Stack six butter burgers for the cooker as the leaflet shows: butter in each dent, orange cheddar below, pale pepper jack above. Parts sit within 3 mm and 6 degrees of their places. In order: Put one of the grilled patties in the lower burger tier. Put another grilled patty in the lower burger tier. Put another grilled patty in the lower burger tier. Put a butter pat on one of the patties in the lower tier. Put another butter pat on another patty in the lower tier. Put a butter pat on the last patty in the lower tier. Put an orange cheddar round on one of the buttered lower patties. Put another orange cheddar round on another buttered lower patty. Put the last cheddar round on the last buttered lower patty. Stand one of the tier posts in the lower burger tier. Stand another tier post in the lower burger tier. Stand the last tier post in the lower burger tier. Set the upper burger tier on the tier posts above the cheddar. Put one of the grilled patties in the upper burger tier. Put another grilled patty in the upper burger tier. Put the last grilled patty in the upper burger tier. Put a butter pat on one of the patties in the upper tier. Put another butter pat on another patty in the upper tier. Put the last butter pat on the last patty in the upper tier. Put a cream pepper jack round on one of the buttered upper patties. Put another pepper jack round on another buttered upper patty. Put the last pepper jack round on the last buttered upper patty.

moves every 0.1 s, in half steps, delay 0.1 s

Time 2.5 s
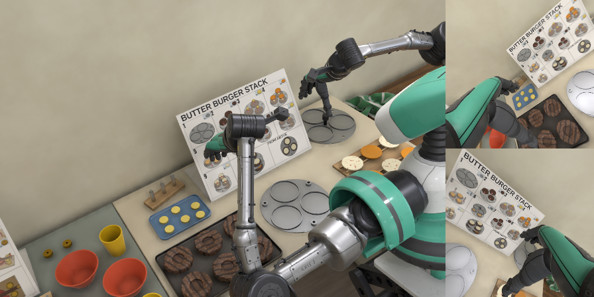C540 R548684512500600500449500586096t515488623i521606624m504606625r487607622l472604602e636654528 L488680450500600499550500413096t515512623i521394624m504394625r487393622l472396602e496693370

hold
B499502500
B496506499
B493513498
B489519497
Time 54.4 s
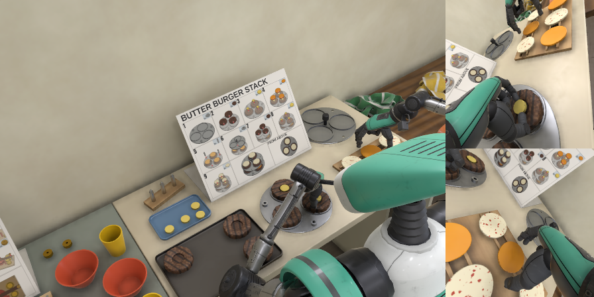C540 R600746532500600500412500547080t515499624i524594626m506594625r490540566l478539560e676694459 L544753483500600500469500405016t518475607i518433608m507455563r490458556l478458551e486741403

L500488500t499505500i499494499m500500501r500500501l500500501
L498478499499498502500m500501505r500500503l500502503
L486472498500494500500t499502500m500502507r500501503l501503504
L466470498500486500500i500499500m500502508r500501506l501501503
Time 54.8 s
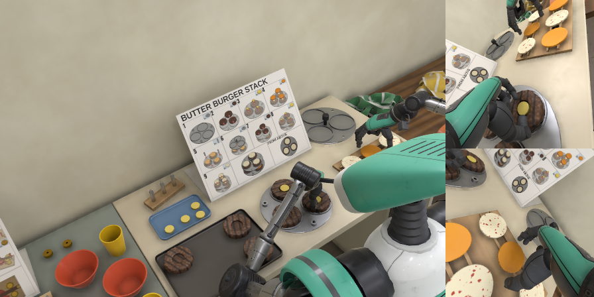C540 R600746532500600500412500547080t515499624i524594626m506594625r490540566l478539560e676694459 L544750483499600500470500405023t517479606i517427607m507456566r490459558l478459553e486740404

L438480498500476500500m500500506r500501505l500500502
L417490495500468500500m500500504r500500504l500500502
L409500494500464500500r500500502
L406502495499464502500r500500502l500500502
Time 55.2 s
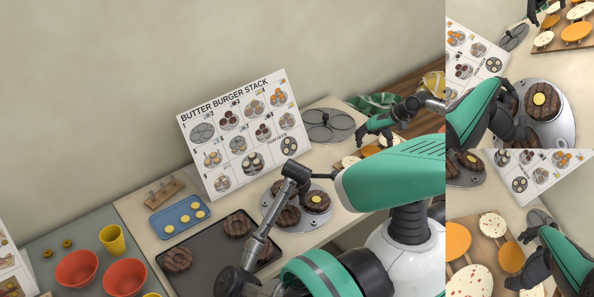C540 R600746532500600500412500547080t515499624i524594626m506594625r490540566l478539560e676694459 L530747483500600500488500401023t517479606i517427607m506457573r490460564l478460556e480740399

L406502495499464502500r500500502
L406502495500464500500l501500502e470492468
L406502495500464500500
L406502497500464500500
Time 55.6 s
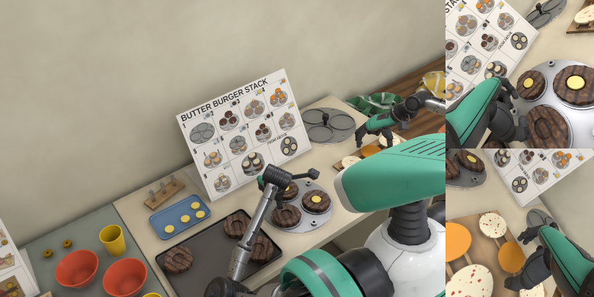C540 R600746532500600500412500547080t515499624i524594626m506594625r490540566l478539560e676693459 L510747482500600500515500401022t517479606i517427607m506457574r490460566l478460558e474738393

L406504495499462502500l500501501
L406504495499462502500
L408502498500464500500
L407502499500464500500
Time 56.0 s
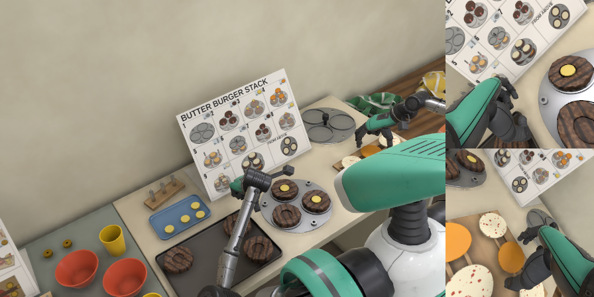C540 R600746532500600500412500547080t515499624i524594626m506594625r490540566l478539560e676693459 L488748481500600500544500410022t517479606i517427607m506457574r490460566l478461559e470738388

L407504504499464502500
L407504510499464502500
L410502518499464502500
L412502523502464501500
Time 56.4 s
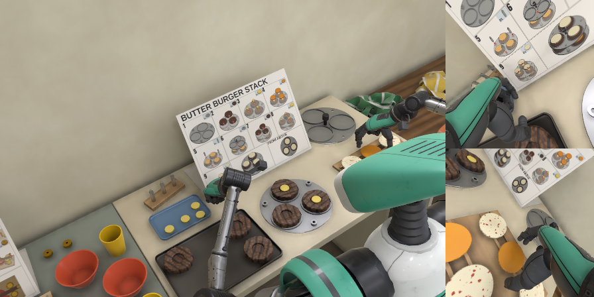C540 R600746532500600501412500547080t515499624i524594626m506594625r490540566l478539560e676693459 L470749482500600499564499423022t517479606i517427607m506457574r490460566l478461559e469735388

L417506527502464501500
L422510530501466503500
L442516523499474502500e502484525
L465522516499484502500
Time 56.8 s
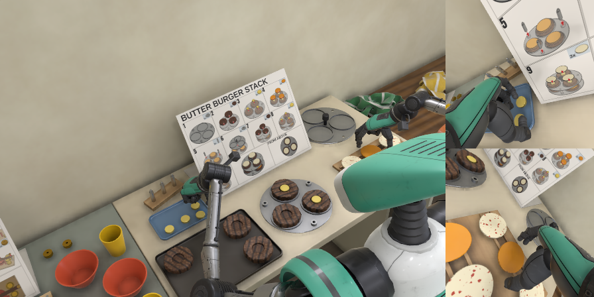C540 R600746532500600501412500547080t515499624i524594626m506594625r490540566l478539560e676693459 L453750488500600500581500442022t517479606i517427607m506457574r490460566l478461559e470732394

L486516507
L497504503502498501500
hold
hold
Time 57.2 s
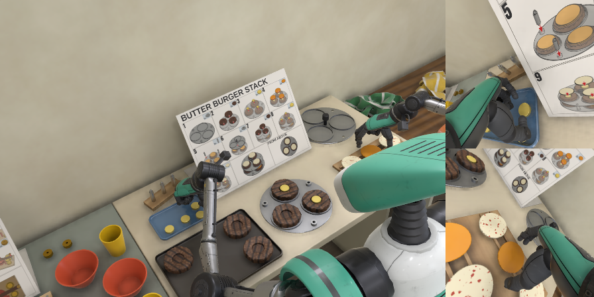C540 R600746532500600500412500547080t515499624i524594626m506594625r490540566l478539560e676693459 L450753490500600500584500446022t517479606i517427607m506457574r490460566l478461559e470732395

L503510497
L504520495
L503524497
L503522499
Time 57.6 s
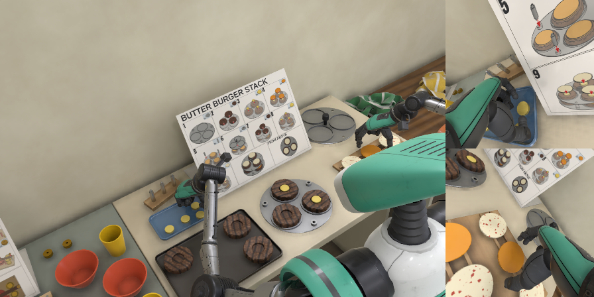C540 R600746532500600500412500547080t515499624i524594626m506594625r490540566l478539560e676693459 L450756489500600500584500446022t517479606i517427607m506457574r490460566l478461559e470733394

L500514500
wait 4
L500502500
Li499500501
hold
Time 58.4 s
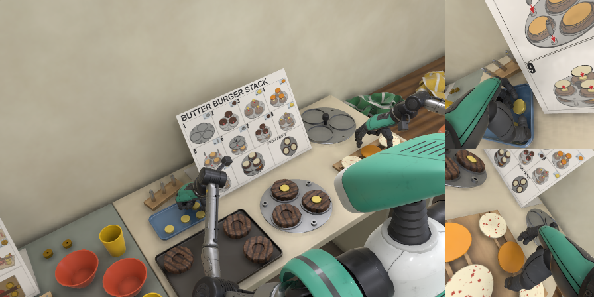C540 R600746532500600500412500547080t515499624i524594626m506594625r490540566l478539560e676693459 L450758489500600500584500446022t517479606i517428607m506457574r490460566l478461559e470734393

hold
Lt500495500i500505501
hold
Li501505500
Lt501498500i501505500
Li501505500
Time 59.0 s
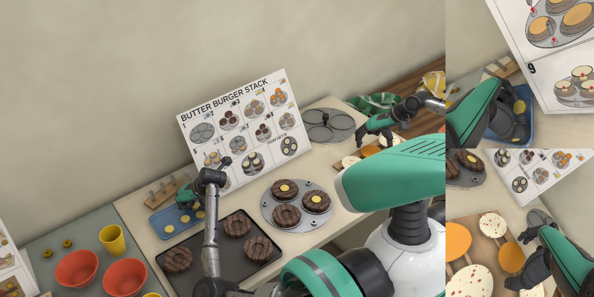C540 R600746532500600500412500547080t515499624i524594626m506594625r490540566l478539560e676693459 L450758489500600500584500446015t517475607i518433607m506457574r490460566l478461559e470734393

Lt500501500i500501500
Lt500499499i500502499m500500499r500500498l501499499
Lt500495498i501504498m500500497r500500497l501500497
L500498500r500500497l501500497
L500490500t500494498i501506498m500500497r500500497l501500497
